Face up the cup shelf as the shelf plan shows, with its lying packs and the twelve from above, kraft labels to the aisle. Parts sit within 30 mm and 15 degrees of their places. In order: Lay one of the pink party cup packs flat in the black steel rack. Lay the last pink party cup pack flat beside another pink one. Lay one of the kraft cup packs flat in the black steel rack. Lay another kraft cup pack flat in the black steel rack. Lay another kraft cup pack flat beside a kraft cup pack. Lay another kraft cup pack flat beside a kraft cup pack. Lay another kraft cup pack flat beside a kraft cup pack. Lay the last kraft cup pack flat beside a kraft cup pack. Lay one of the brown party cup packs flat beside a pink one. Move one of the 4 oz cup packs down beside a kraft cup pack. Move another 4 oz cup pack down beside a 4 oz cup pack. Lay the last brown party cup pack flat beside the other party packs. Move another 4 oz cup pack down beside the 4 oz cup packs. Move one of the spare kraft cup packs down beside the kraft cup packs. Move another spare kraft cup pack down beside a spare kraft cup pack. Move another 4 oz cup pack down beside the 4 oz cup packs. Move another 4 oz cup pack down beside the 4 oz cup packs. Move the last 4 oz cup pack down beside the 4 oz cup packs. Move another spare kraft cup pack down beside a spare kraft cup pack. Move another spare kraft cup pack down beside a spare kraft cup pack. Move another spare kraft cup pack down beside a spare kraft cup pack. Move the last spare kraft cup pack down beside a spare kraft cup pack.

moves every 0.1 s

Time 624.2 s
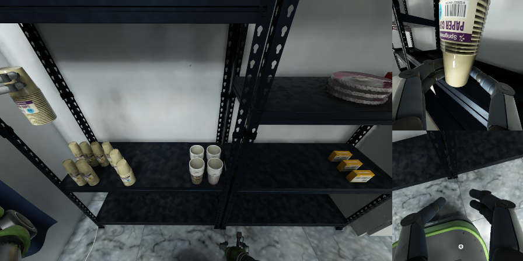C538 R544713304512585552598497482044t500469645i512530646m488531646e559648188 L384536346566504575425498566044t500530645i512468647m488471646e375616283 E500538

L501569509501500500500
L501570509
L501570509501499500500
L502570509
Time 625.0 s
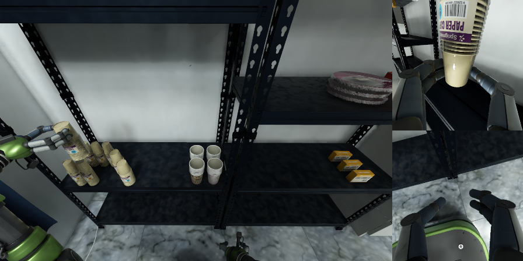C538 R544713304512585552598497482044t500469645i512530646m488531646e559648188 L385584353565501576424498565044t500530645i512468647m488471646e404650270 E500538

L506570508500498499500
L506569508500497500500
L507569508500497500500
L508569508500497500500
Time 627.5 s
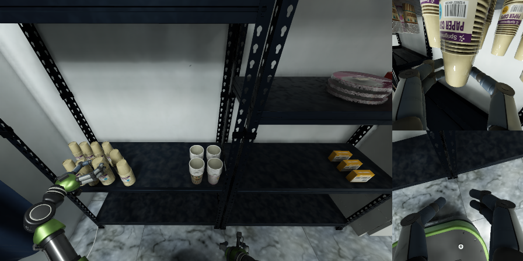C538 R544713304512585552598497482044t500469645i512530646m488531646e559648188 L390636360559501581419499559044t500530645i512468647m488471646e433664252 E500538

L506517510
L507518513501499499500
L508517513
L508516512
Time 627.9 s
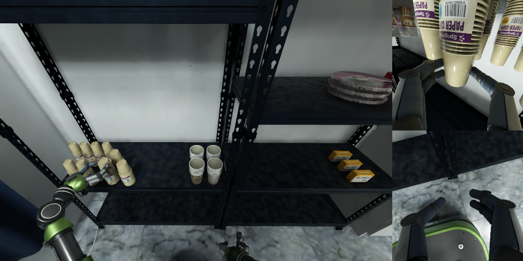C538 R544713304512585552598497482044t500469645i512530646m488531646e559648188 L392642364558500581419500558044t500530645i512468647m488471646e435664252 E500538

L506515508t500486497i500513497
L503514504
L501511501
L501508500t500489498i500510498m500509498
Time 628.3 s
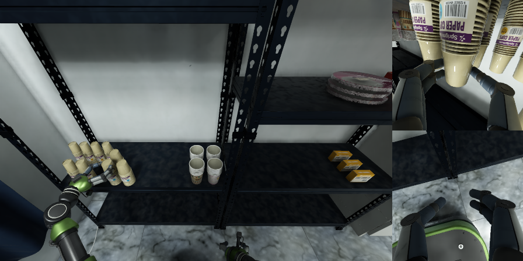C538 R544713304512585552598497482044t500469645i512530646m488531646e559648188 L393647366558499581419500558044t500531645i512469646m488471646e435664251 E500538

L501505500t500496500i500503500m500503500
Lt500501500i500499500m500499500
Lt500502500i500498500m500498500
Lt500503500i500497500m500497500
Lt500503500i500496500m500496500
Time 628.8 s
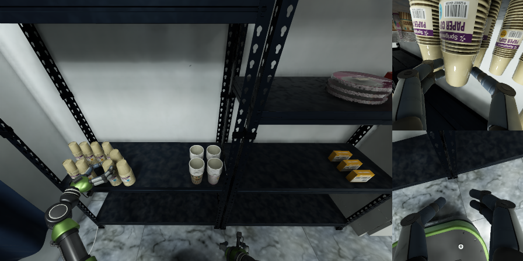C538 R544713304512585552598497482044t500469645i512530646m488531646e559648188 L393648366558500581419500558050t500534645i512466647m488468646e436664251 E500538

hold
Lt500502500i500498500m500496500
Lt500502500
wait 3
L500491499
L500482499
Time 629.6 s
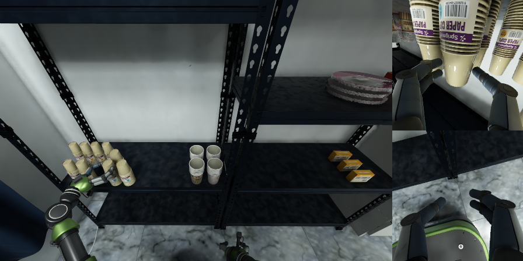C538 R544713304512585552598497482044t500469645i512530646m488531646e559648188 L393648366558500581419500558056t500537645i512464647m488464646e436664251 E500538

L500472500
L501467500
L501459498500501501500
L502452496499502501500
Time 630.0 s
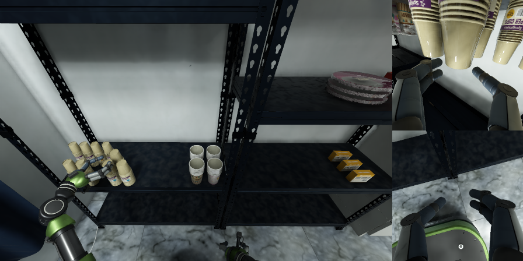C538 R544713304512585552598497482044t500469645i512530646m488531646e559648188 L393637366558500581419499558056t500537645i512464647m488464646e434664253 E500538

L504443490499504503500
L507437485498506505500
L509434479497508508500
L511434476496509509500
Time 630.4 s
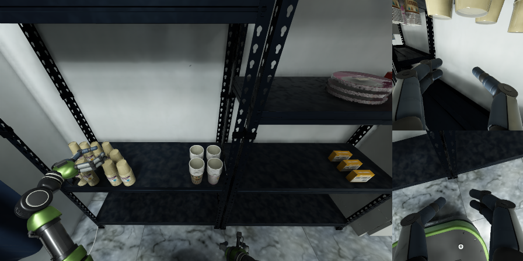C538 R544713304512585552598497482044t500469645i512530646m488531646e559648188 L395617362563505578422497563056t500537645i512464647m488464646e427662258 E500538

L513435473496510510500
L515435472496510510500
L516436471495510511500
L517436471495510511500
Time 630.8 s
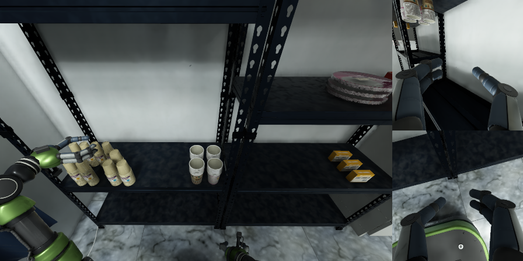C538 R544713304512585552598497482044t500469645i512530646m488531646e559648188 L400596352570516570431491571056t500537645i512464647m488464646e414656267 E500538

L517438471495510511500
L517441472495509510500
L515449475496508509500
L513459480497506507500
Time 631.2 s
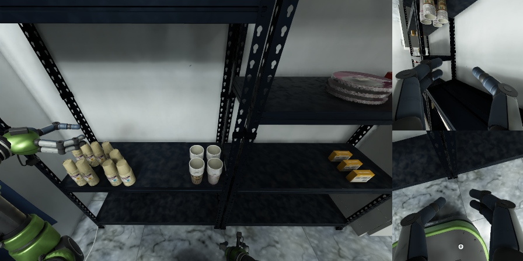C538 R544713304512585552598497482044t500469645i512530646m488531646e559648188 L405576343574529561440488579056t500537645i512464647m488464646e398643278 E500538

L509475487498504505500
L505487493
hold
hold
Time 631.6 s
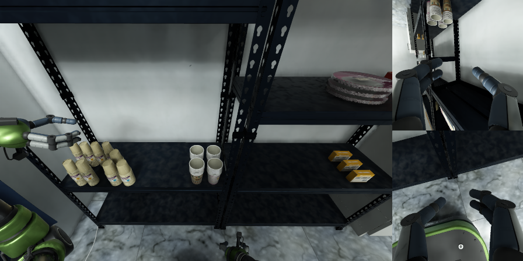C538 R544713304512585552598497482044t500469645i512530646m488531646e559648188 L407570340574533558443487581056t500537645i512464647m488464646e392637281 E500538

hold
hold
R500498500 L501498499
R500494500e500494500 L501494499e501495500
R500489499e500489500 L501489499e501490500
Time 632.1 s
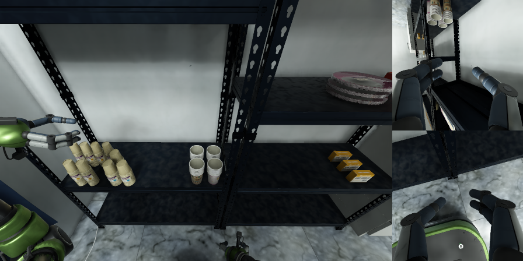C538 R544712304512585552598497482044t500469645i512530646m488531646e559648188 L407569340575533558443487581056t500537645i512464647m488464646e392637281 E500538

R501484499e500483500 L501484499e501484499
R501480499e500479500 L501479499e501480500
R501476500e500476500 L501475499e500476500
R500471500e500474500 L501470499e498472501
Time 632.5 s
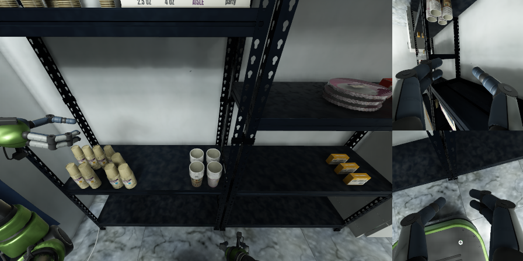C538 R546715301513585552598497481044t500469645i512530646m488531646e560651184 L409572337575533557443487581056t500537645i512464647m488464646e394640279 E500538

R500467500e500473499 L501466499e496469503
R500469499e500473499 L501468499e497470502
R501472499e500473499 L501471499e499472501
R501473499e500473500 L501472500e500473500
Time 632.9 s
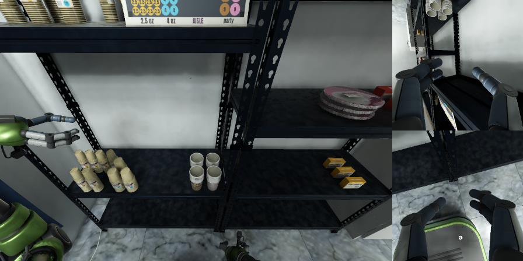C538 R543710303513585552598497481044t500469645i512530646m488531646e558648186 L407567340575533557444487582056t500537645i512464647m488464646e391636282 E500538

R501472500e500473500 L501472500e500473500
R500472500e500473500 L501471499e500473500
R500473500e500473500 L501473499e501474499
R500473499e500473500 L501472499e500473500
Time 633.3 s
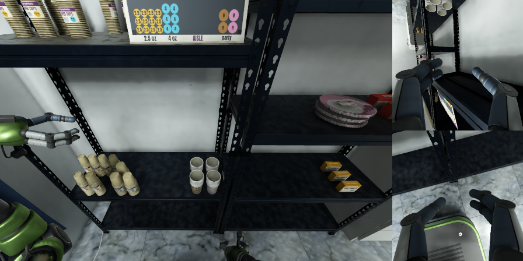C538 R541706303512585552598497482044t500469645i512530646m488531646e557644186 L405563338574533558443487581056t500537645i512464647m488464646e389631280 E500538

R501474499e500473500 L501473499e501474500
R501473499e500473500 L501472499e500473500
R501473500e500473500 L501473499e500474500
R501474500e500474500 L501473499e501474499
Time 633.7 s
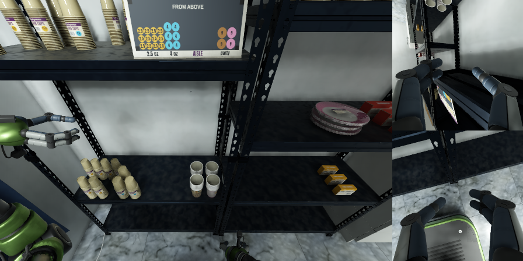C538 R543710302513585552598497481044t500469645i512530646m488531646e558647185 L407567339575533557444487582056t500537645i512464647m488464646e390635281 E500538

R501473500e500473500 L502472499e500473500
R500473499e500473500 L502472499e500473500
R500472499e500473500 L502471499e500473500
R500473499e500473500 L501473499e500474499
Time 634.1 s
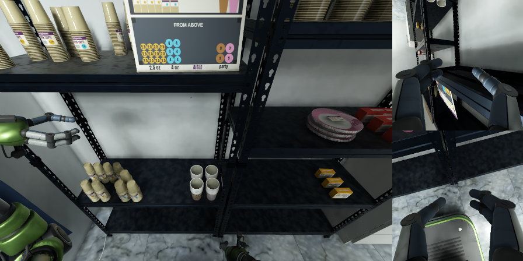C539 R543711302512585552599497483044t500469645i512530646m488531646e560648185 L406568336574533559442487580056t500537645i512464647m488464646e390636278 E500538

R501473500e500473500 L501472499e500473500
R501474500e500473500 L501473499e501474499
R501473500e500473500 L501472499e500473499
R501473499e500473500 L501472499e500473499
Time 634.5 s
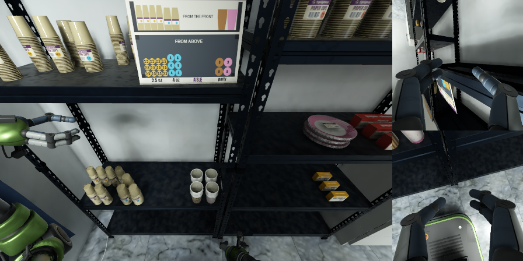C538 R544707305512585552598497482044t500469645i512530646m488531646e560645188 L408564340574533558443487581056t500537645i512464647m488464646e392633282 E500538

R501473499e500473500 L501472498e500474499
R500472499e500473500 L501472498e500473500
R500472499e500473500 L501471499e500473500
R500472499e500473500 L501472499e500473500
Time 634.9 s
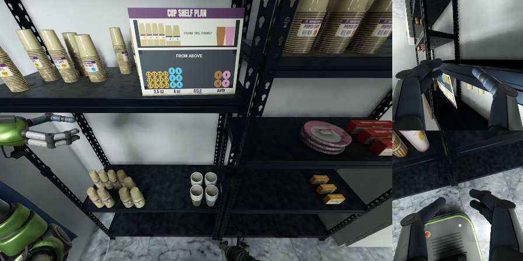C538 R546704305512585552598497482044t500469645i512530646m488531646e562642188 L410561340574533558443487581056t500537645i512464647m488464646e394630282 E500538

R501473499e500473500 L501473499e500474500
R501474500e500474500 L502473499e501474500
R501473500e500474500 L502472499e500474500
R501474500e500474500 L502473499e500474500
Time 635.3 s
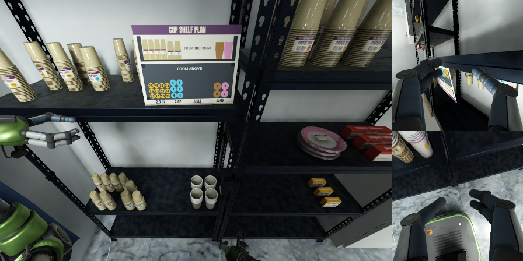C538 R543707303512585552598497481044t500469645i512530646m488531646e558645186 L406564339575533558443487581056t500537645i512464647m488464646e390633281 E500538

R501476499e500474500 L501476499e502476498
R501481499e500475501 L501480499e504480496
R501486499e500480501 L501485499e504485497
R501491500e500488501 L501490498e502490498
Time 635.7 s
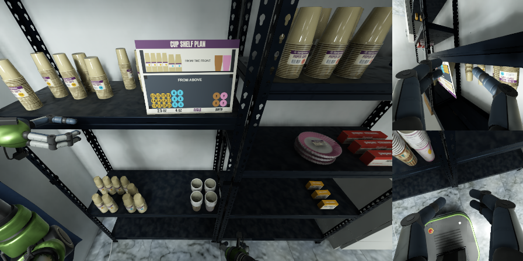C538 R544712303512585552598497482044t500469645i512530646m488531646e559647186 L407569338574533558443487581056t500537645i512464647m488464646e392637279 E500538

hold
hold
R500498499
hold
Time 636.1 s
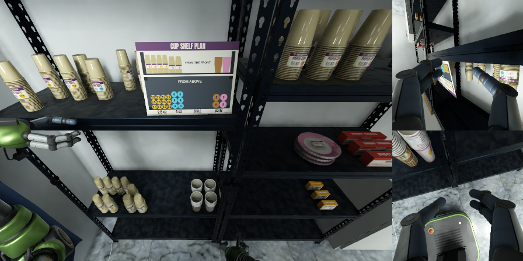C537 R543710304512585552598497482044t500469645i512530646m488531646e558645188 L407567340575533558443487581056t500537645i512464647m488464646e392634281 E500538

hold
hold
L505488510499502501500
L509477521498504503500
L513466534497507505500
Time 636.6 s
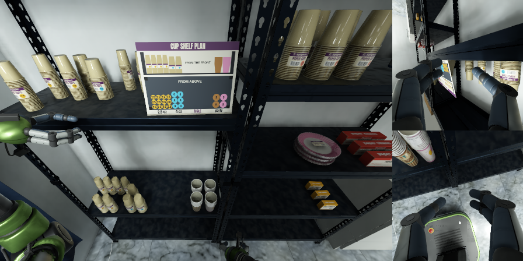C537 R543710304512585552598497482044t500469645i512530646m488531646e559645188 L408564343575534556445487582056t500537645i512464647m488464646e391631285 E500538

R501500500 L516460542496508507500
L518456546495509508500
L520454548495508508500
L521453548495508508500
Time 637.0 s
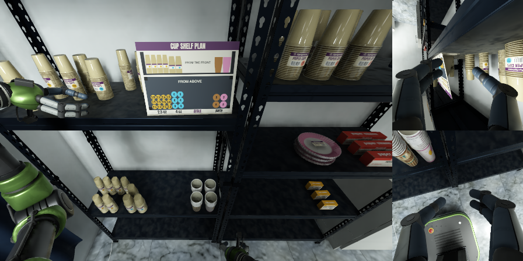C537 R543710304512585552598497482044t500469645i512530646m488531646e559645187 L413551357577544546455488588056t500537645i512464647m488464646e390612302 E500538

L522454548495508508500
L522454548495508508500
L522456549495508508500
L522458551494508507500
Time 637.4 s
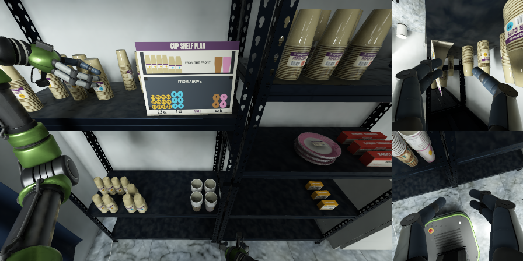C537 R543710304512585552598497482044t500469645i512530646m488531646e559645187 L419536374577553535465490593056t500537645i512464647m488464646e396590318 E500538

L522461553494508507500
L522465555494507508500
L522470557494507508500
L521476556495506508500
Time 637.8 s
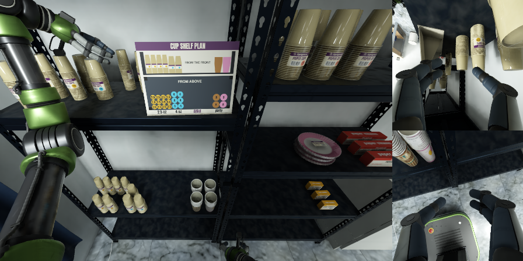C537 R543710304512585552598497482044t500469645i512530646m488531646e559644187 L426524392575562522475495597056t500537645i512464647m488464646e406566326 E500538

L520483554495506507500
L518491547496504506500
L515498540497503506500
L510502527498501504500
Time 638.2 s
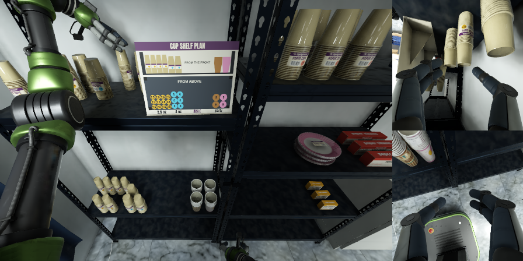C537 R543710304512585552598497482044t500469645i512530646m488531646e558644187 L432520409572569513482500598056t500537645i512464647m488464646e415543327 E500538

L505502515499500503500
hold
L499501501
hold
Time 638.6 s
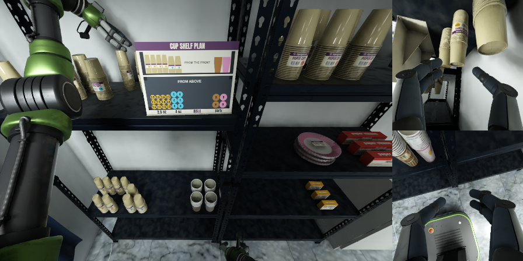C537 R543710304512585552598497482044t500469645i512530646m488531646e558644187 L434521413570571512483501599056t500537645i512464647m488464646e418536325 E500538

hold
hold
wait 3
L501499498
L501499497
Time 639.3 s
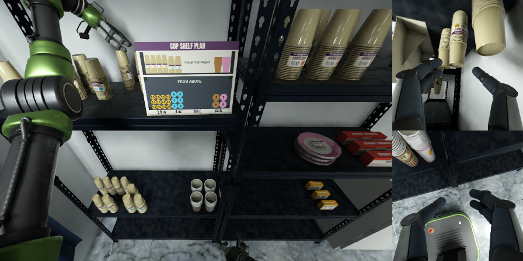C537 R543710304512585552598497482044t500469645i512530646m488531646e558644187 L433521413570571512482500598056t500537645i512464647m488464646e418536326 E500538

hold
hold
hold
L507506499
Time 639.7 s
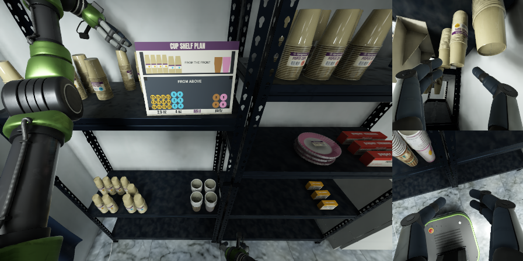C537 R543710304512585552598497482044t500469645i512530646m488531646e558644187 L433521413570571512482500598056t500537645i512464647m488464646e418537326 E500538

L513512500
L518518502
L518518502
L517516501
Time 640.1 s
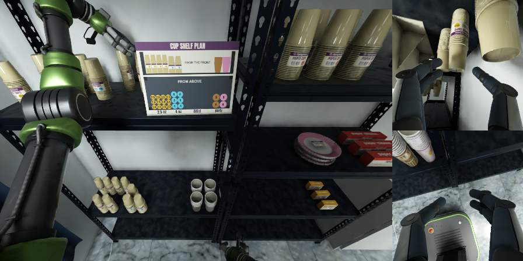C537 R543710304512585552598497482044t500469645i512530646m488531646e559644187 L438526414570571512482500598056t500537645i512464647m488464646e420545329 E500538

L515513500t500496500i500504500m500504500
L512510500t500495500i500505500m500505500
L510508500i500505500
L507505499t500496500
